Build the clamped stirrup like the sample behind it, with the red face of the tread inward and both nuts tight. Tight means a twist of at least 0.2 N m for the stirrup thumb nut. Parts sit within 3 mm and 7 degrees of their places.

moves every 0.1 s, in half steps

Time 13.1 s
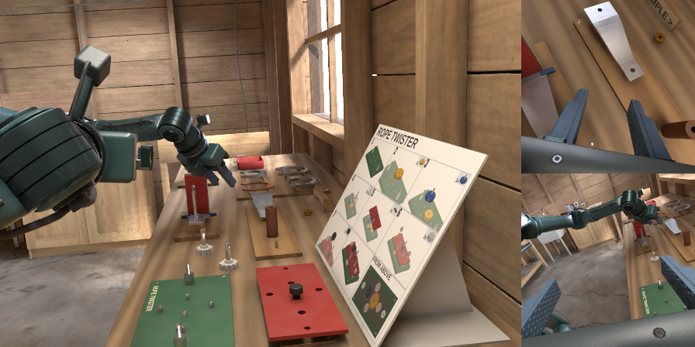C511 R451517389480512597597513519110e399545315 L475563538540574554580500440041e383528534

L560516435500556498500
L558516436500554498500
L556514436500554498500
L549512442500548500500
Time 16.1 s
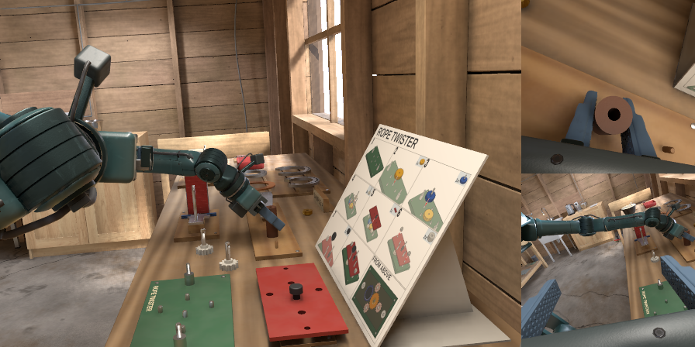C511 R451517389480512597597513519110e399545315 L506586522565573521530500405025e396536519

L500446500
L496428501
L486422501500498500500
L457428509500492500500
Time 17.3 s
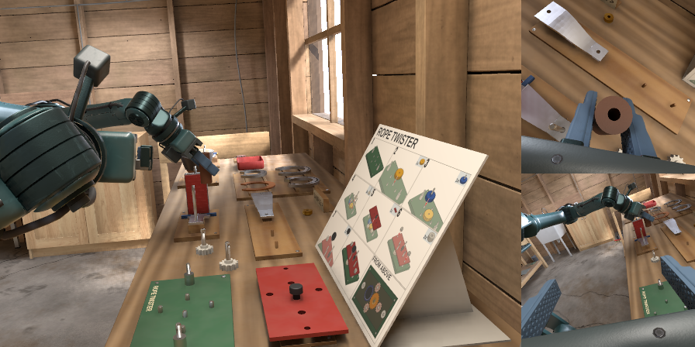C511 R451517389480512597597513519110e399545315 L468552529558573535552500414025e368518543

L490500502500498500500
hold
hold
L486502518
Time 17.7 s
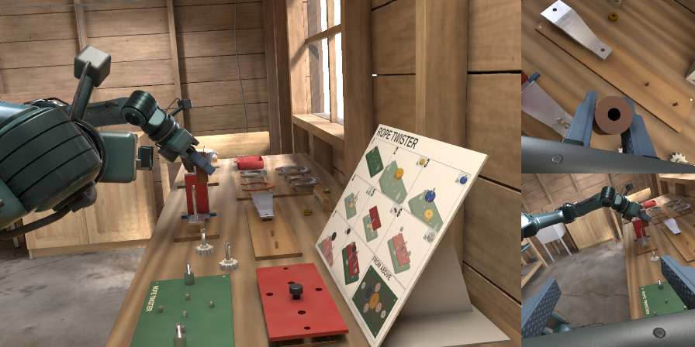C511 R451517389480512597597513519110e399545315 L466552529558573536552500415025e367518543

L472504536
L467504541
L468506537
L479510524
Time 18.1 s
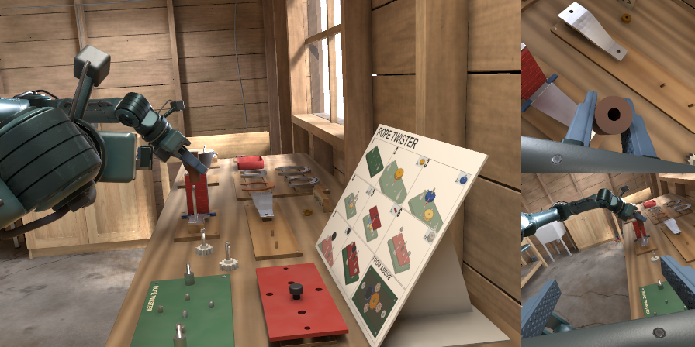C511 R451517389480512597597513519110e399545315 L460553538558573536552500415025e358512546

L490516511
L497520505
L500518502
L500510500
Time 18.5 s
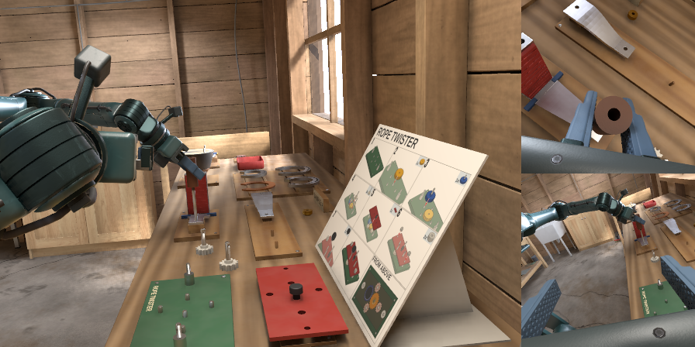C511 R451517389480512597597513519110e399545315 L459557539558573536552500415025e357511546

hold
hold
L500524500
L500550500
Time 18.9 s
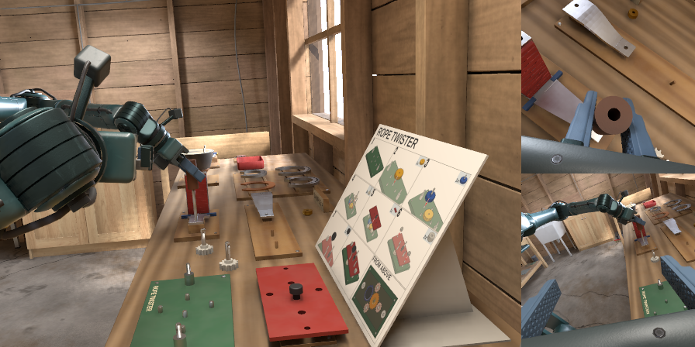C511 R451517389480512597597513519110e399545315 L459559539558573536552500415025e357511546

L500564500
L500568498
L500558498
L500542500
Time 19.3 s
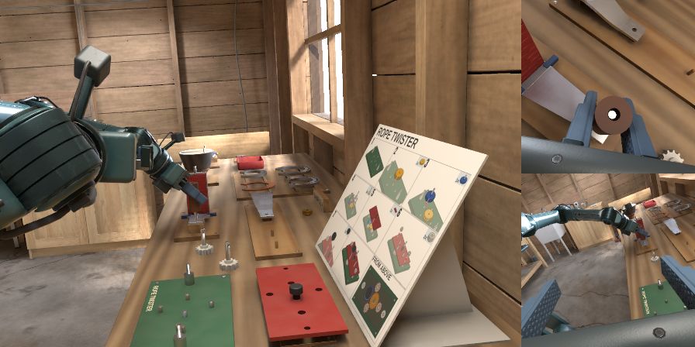C511 R451517389480512597597513519110e399545315 L459573539558573536552500415025e358516546

L500530498
L500522498
L500512498
L500504500498500500500
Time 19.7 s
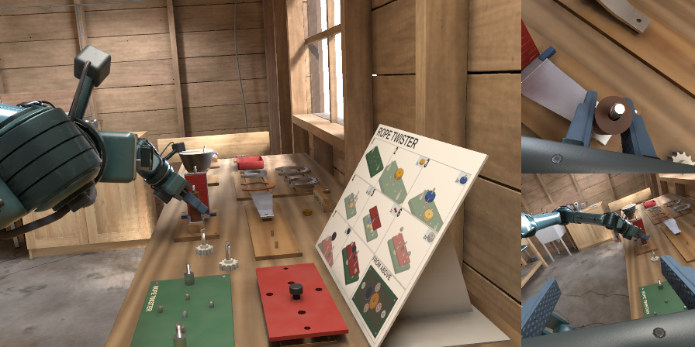C511 R451517389480512597597513519110e399545315 L459578539558573536552500415025e359518545

hold
hold
R504510493495496487460 L500502498500500500520
R509524485488490470460 L498498499
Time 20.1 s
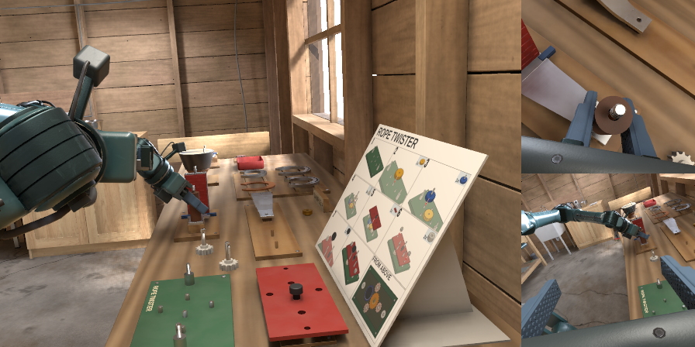C511 R451518388479515597598509519106e399545315 L459578539558573535552500415029e359518545

R516538475483484449460 L493476496
R522552466477476434460 L488448493
R525562459473468424460 L483426488498498500500
R528568456470462421460 L483416482493492498520
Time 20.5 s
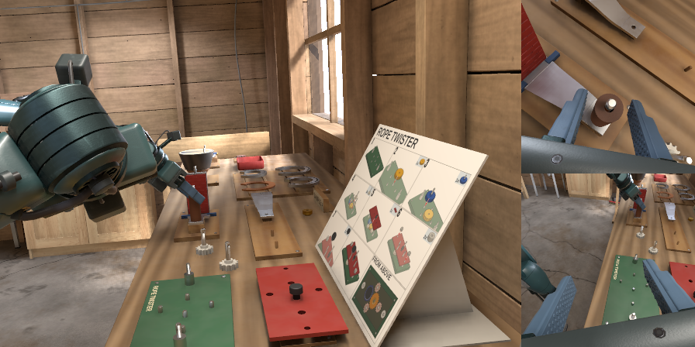C511 R456529381476541588587470538070e404539315 L456568537558573535553499415045e356513546

R531572453470456421468e517464494 L497432472476476494500
R531574451469448425500e513458486 L514456464458460488500
R532574449468442432500e511458487 L525472461449452484500
R532576449467438436500e510466491 L529480460445448485500
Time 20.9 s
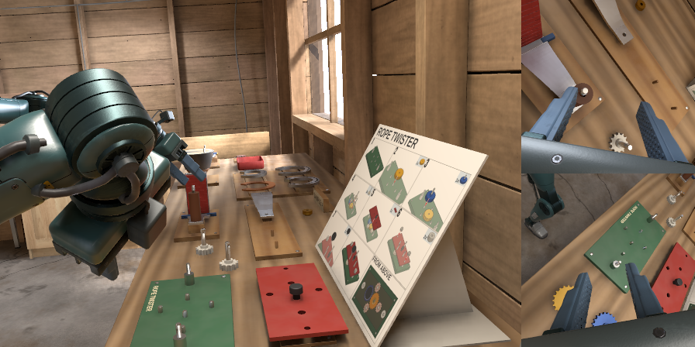C511 R463545370479573565540446574038e407531314 L458557530556578529572473436065e359513546

R532578447466434440500e508478498 L530482457442446484500e537520491
R532578449466430447500e507488502 L530482457444448483500
R534582448463426452500 L531480459444446483500
R532580449463424460500 L531482459445448485500
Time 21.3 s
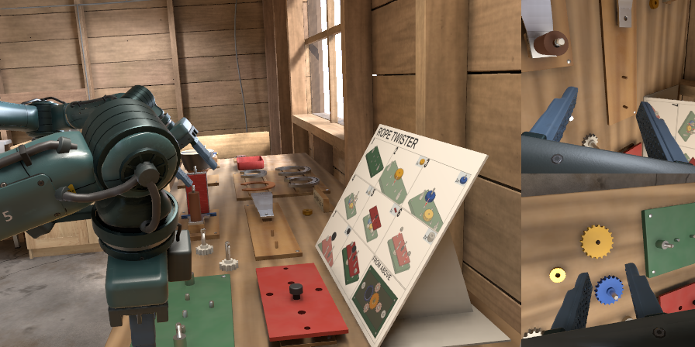C511 R470563358488594532475466591038e409528314 L464553520556581517583445487065e366518543

R529576451463426468500 L531482459445450485500
R527564458467436475500 L528482464451454486500
R521548470475452482500 L520486472462464489500
R514530482483470490500 L514490482476476494500
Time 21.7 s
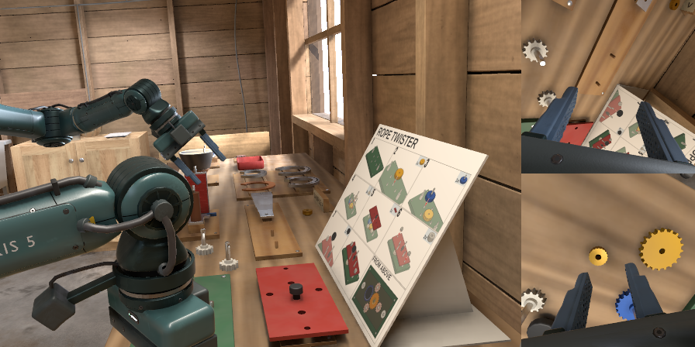C511 R476577349498600504431496572038e409528315 L470549512560579507573441536065e371522541

R506514492492486494500 L506496492487488497500
R501504498498496499500
R500500498500500500500 L500500500
hold
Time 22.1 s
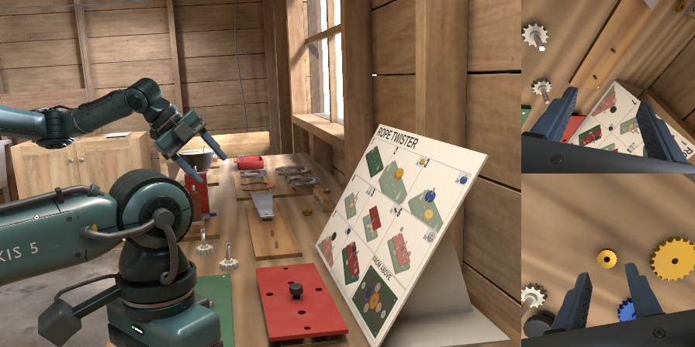C511 R477579348500600500426500567038e409529315 L471549511561579506570443543065e372523540

R500504500
R498522499
R497540497
R497544497
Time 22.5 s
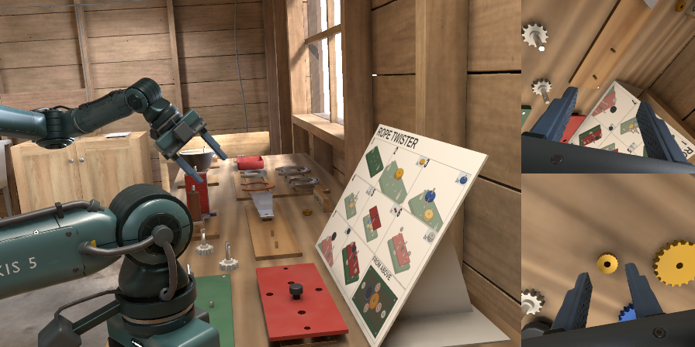C511 R476584347500600500426500567038e409531316 L471549511561579506570443543065e372523540

R500538498
R500534498
R500528500
R498518500
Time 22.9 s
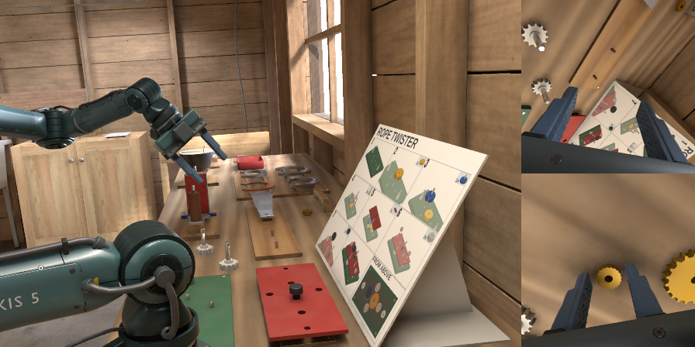C511 R476591347500600500426500567038e408533317 L471549511561579506570443543065e372523540

hold
hold
R500498502500500500462
hold
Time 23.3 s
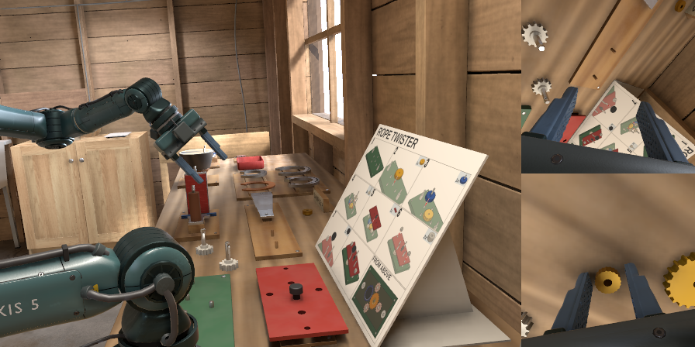C511 R476592347500600500426500567032e408534317 L471549511561579506570443543065e372523540

hold
hold
hold
hold
R500478500 L500502494490490501500
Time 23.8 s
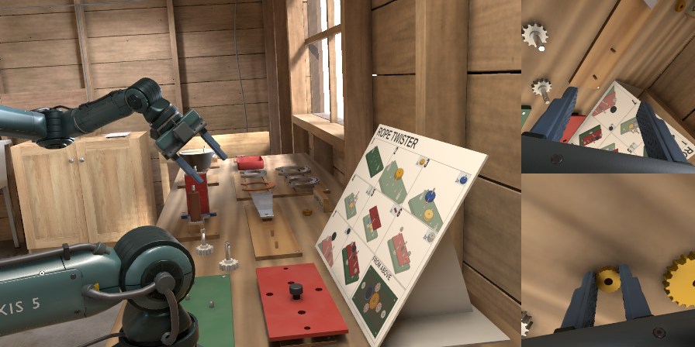C511 R476592347500600500426500567025e408534317 L471549511561579506570443543065e372523540

R502452500 L503506487476480502500
R502432500500496498500 L505510478460468506500
R500424500499490496500e504464483 L507512471448458507500
R501430498496470493500 L510514465438448509500
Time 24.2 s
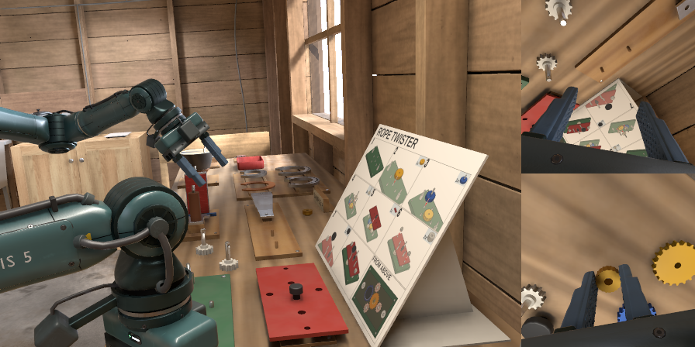C511 R476579347502600500424502565025e409528314 L472551507558582497558462572065e375526538

R502442500493446487500 L509514463433444513500
R502454500491430482500 L509516463434442517500
R502458501488422478500 L510514465437440522500
R502458501484418479500 L509516463439438530500
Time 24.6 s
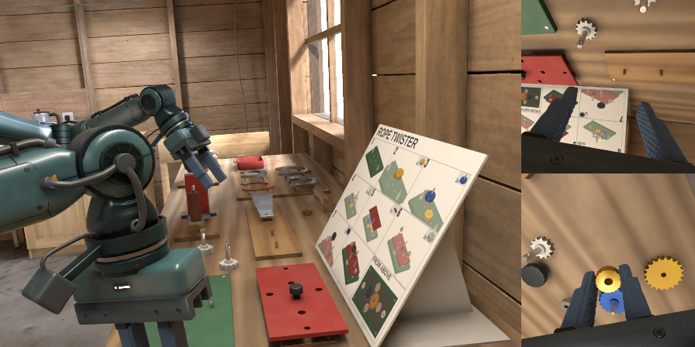C511 R477567347516599496403516520025e406523308 L474554498552583480520510597065e379532534

R502460501481418480500 L509516463442438533500
R502462501476420479500 L509516463443438537500
R502460501472422478500 L507514461446438540500
R502458501468422479500 L507514463449438542500
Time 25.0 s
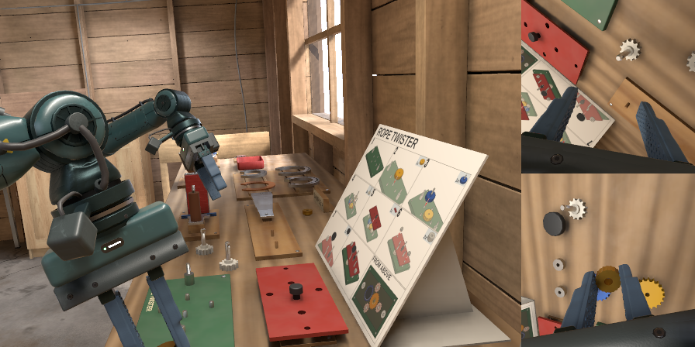C511 R477558348535594494415529456025e402519303 L476558490541585466466549581065e386538527

R502458501466422482500 L509514463451438543500
R502458501465424482500 L509514463455438549500e530508472
R502460501460428481500e482476478 L507514463460438553500
R500464502462434481500e482474480 L508516465465438556500
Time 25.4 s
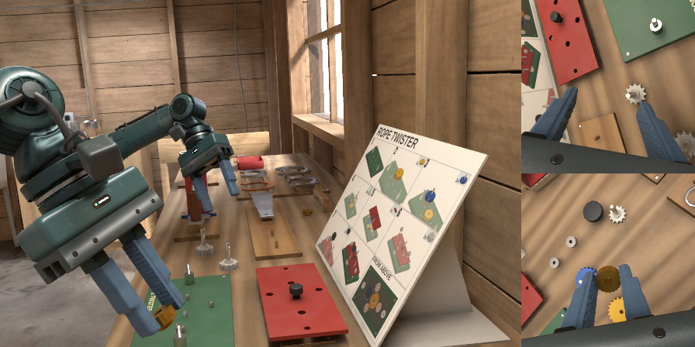C511 R478549348552585493458518411025e399514298 L478561482529584454418547534065e392540520

R500468502467446486500 L506516466471440557500
R500476500475460490500 L506514467474446554500
R500486502483474492500 L505510472479454549500
R500494502493488496500 L503506481484466535500
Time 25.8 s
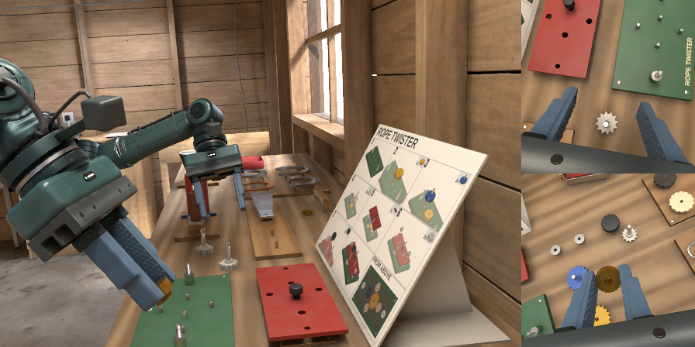C511 R477544348561579495490501401025e396511295 L479564474515583446401511489065e399540512

R500498500 L501504487491478521500
L501502496497488511500
hold
hold
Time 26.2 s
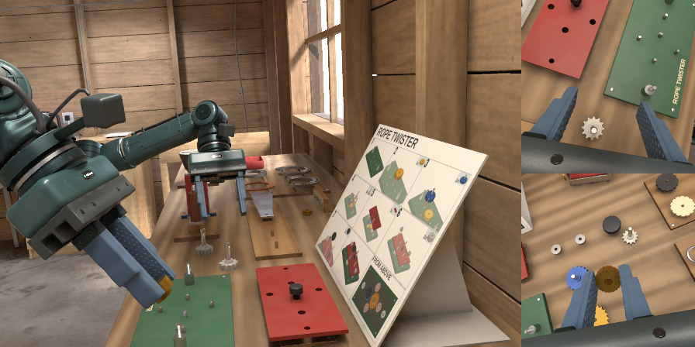C511 R478544348561579495491501400025e396511295 L479564473512582444402500478065e401540511

hold
hold
B500503500
B500506499
R500498502498500500500 B501509499
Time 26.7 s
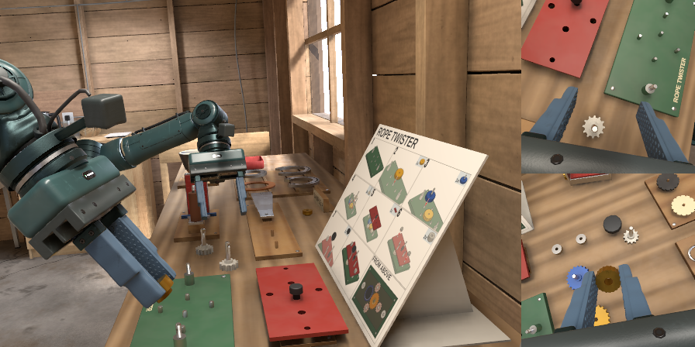C511 R477544349561579495491501400025e396511296 L479564474512582444402500479065e401540512

B501511499
B501514498
B501516498
L500500500 B501519498
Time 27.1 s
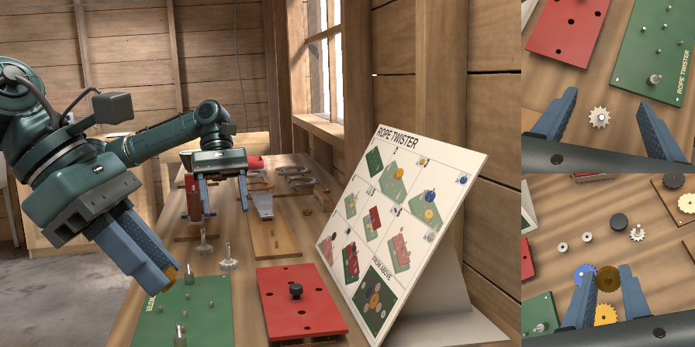C511 R478544354561579494490500400025e396511302 L480564479512582444402500479065e402540517

B501522497
B501524497
B501526497
B502528496
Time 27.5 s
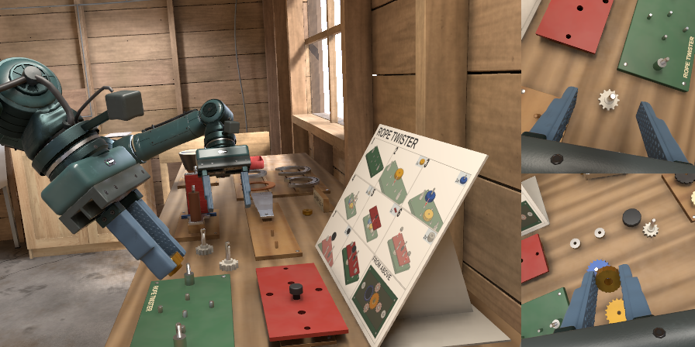C511 R477544364561579493489500401025e395511312 L481564488511582444402500480065e403540527

B502530496
B502532496
B502533496
B502535496
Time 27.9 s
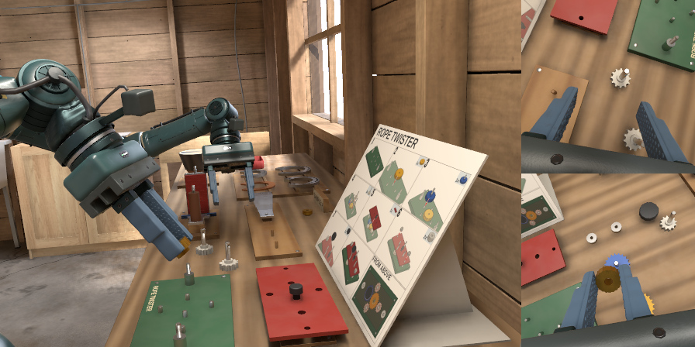C511 R477544376561579493488500401025e394511325 L483564501511582444402500481065e405540541

B502536496
B502537495
B502537495
B502538495
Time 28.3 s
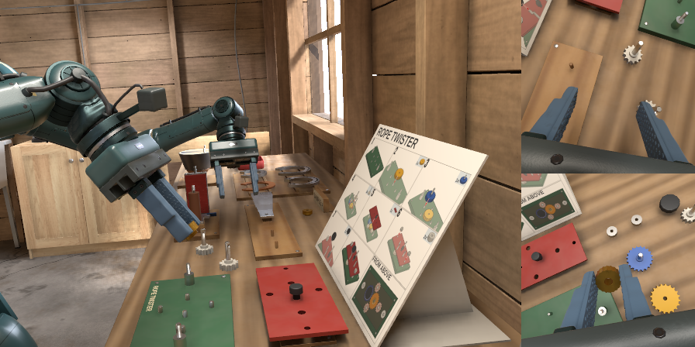C511 R478544391561579492487500401025e394511341 L484564515510582444402500483065e408540556

B502538495
B503538495
B503538496
B502539496
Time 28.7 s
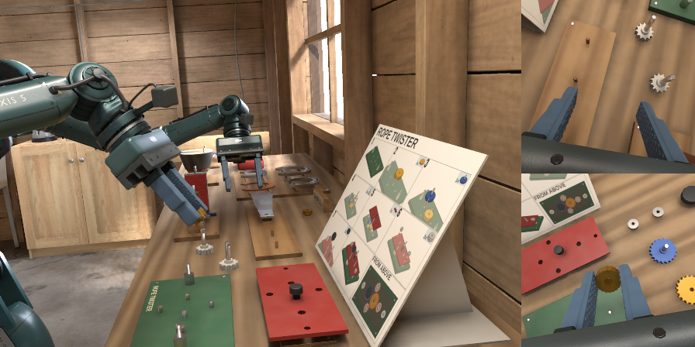C511 R478544405561579491485500401025e394511357 L487564530509582444401500484065e411540572

B502539495
B502537495
B502536495
B502535496
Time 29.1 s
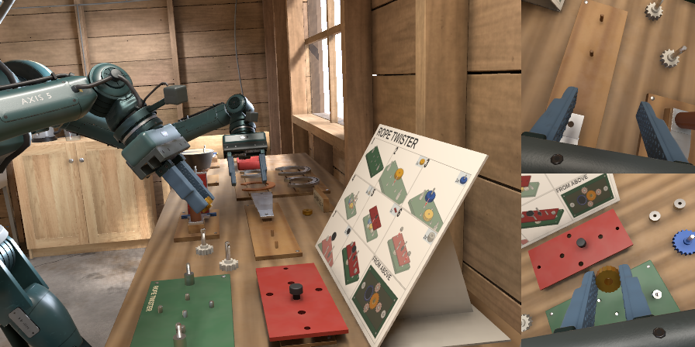C511 R479544420561579490484500401025e393511373 L489564544508582444401500486065e414540588

B502534496
B502532496
B502531496
B502528497
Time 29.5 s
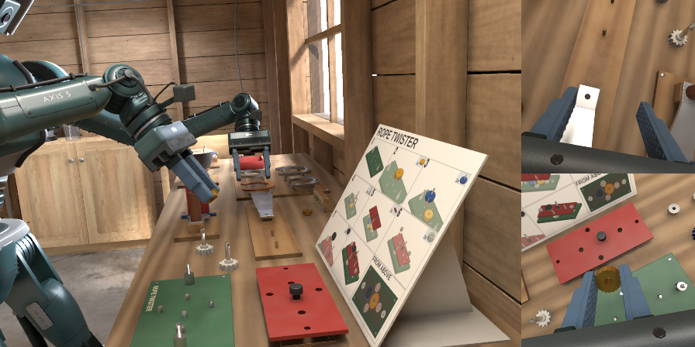C511 R479544433560579489483500402025e394511387 L492564557507582444401500487065e417540601

B501526497
B501525497
B501523497
B501520497
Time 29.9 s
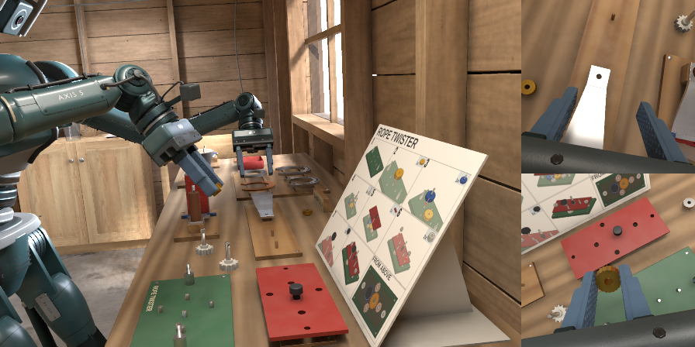C511 R480543443560579489482500402025e394511398 L493564567507582444401500488065e419540612

B501517498
B501514498
B501512498
B501510499
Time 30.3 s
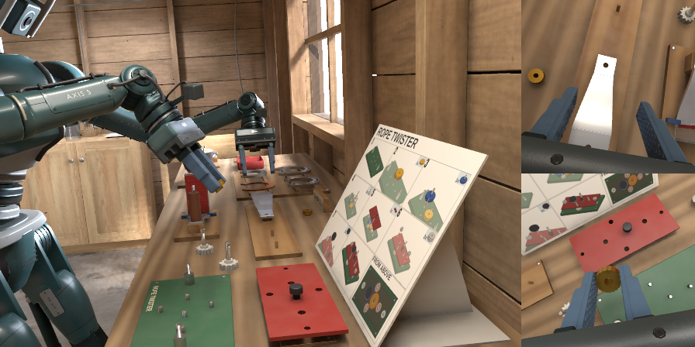C511 R480544449560579488481500402025e394511404 L495564572507582443401500488065e420540618

B500507500
hold
hold
hold
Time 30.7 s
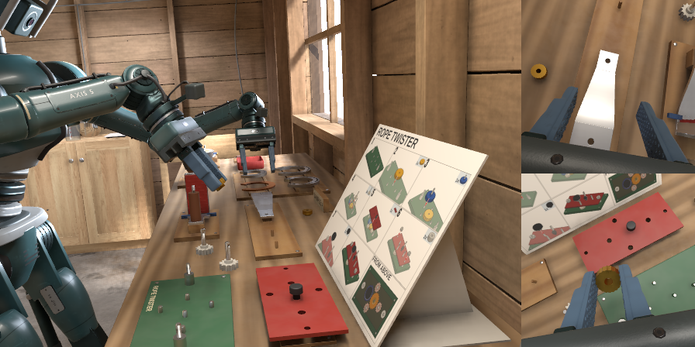C511 R481544450560579488481500402025e394511406 L495564574507582443401500488065e420540620

hold
hold
hold
hold
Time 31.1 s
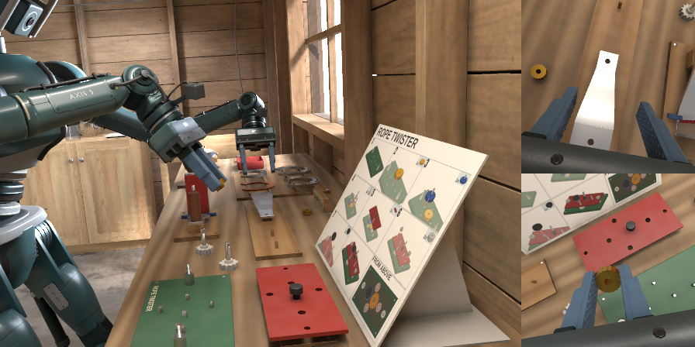C511 R481544450560579488481500402025e394511406 L495564574507582444401500488065e420540620

L502524493
L506550484500502500500
L507566480
L507568480
